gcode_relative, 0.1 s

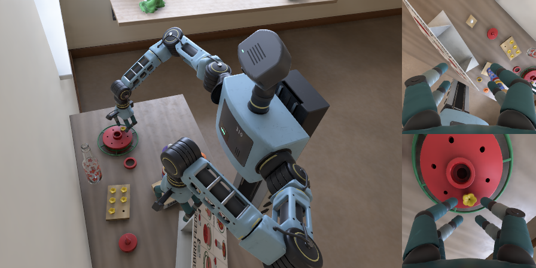R 394 -454 55, 0 0 -100, 45 -89 0, 38, tips 18 -27 131, 19 27 131, -19 19 129, -19 -19 129. L 381 168 409, 0 0 -100, 52 -86 0, 72, tips 19 44 131, 19 -44 131, -19 -44 131, -19 44 131. Base. Camera 539 503 1162, -32 -55 -77, -91 40 10

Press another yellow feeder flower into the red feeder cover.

T1 G91 G1 X2.1 Y19.2 Z3.6 A0.0 B0.0 C0.7 S35.2
T2 G91 G1 X-0.5 Y0.0 Z0.2 A0.0 B0.0 C0.0 S71.8
